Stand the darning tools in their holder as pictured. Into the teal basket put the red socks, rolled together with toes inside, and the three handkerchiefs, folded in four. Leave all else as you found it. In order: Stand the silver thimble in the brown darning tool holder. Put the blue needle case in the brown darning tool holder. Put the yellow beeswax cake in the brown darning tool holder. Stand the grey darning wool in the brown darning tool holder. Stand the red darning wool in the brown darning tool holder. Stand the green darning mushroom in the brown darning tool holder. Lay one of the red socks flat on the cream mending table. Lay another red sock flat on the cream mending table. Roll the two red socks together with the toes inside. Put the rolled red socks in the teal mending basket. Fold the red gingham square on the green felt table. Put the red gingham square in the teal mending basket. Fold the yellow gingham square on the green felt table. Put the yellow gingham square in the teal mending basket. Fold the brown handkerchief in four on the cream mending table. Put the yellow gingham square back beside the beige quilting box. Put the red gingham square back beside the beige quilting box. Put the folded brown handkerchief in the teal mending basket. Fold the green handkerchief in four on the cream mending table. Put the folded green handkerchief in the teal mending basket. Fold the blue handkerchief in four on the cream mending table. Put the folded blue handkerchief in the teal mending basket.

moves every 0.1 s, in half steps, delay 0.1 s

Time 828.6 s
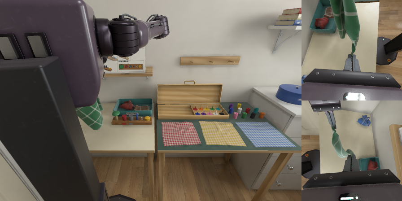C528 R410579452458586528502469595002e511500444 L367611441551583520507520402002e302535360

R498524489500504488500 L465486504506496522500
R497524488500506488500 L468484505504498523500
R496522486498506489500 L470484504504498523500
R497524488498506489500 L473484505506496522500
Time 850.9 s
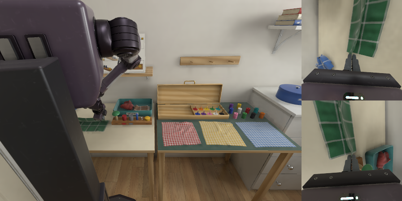C528 R409646463490586551509450586002e475536445 L346646465514585550504550414002e310545371

R502460547468496500500e515460514 L502460547467506503500
R504468546469496502500e504466511 L503468545466506501500
R503476545470496501500 L504474542469504502500
R502482536475496501500 L505480536473504502500
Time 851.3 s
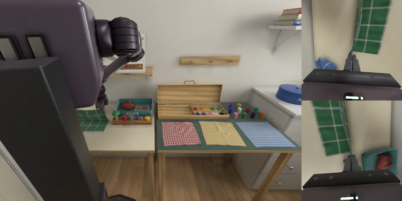C528 R409637474488595529506472596002e480527448 L346638475515595528500528404002e317542389

R501488518484498500500 L505488520484502500500
hold
hold
hold
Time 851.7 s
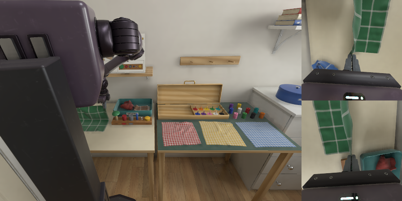C528 R410635479487598516505484599002e478526448 L347636481515598515499516401002e327539401

hold
R503500501
hold
R503500501
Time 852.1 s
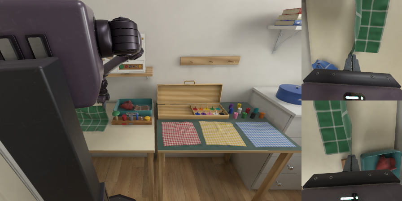C528 R409635479488598517505484599002e478526448 L346635480515598516499516401002e327539401

hold
hold
R502498496
hold
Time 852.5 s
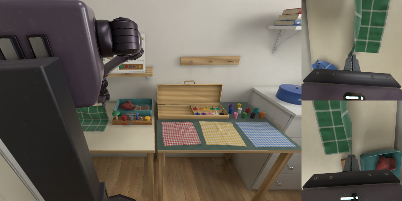C528 R410635479488598516505484599002e478526448 L347635481515598516499516401002e327539401

hold
R507502508498500501500 L507500508498502501500
R508504514497502502500 L509502516497502502500
R508506509500502500500 L507504512501500502500
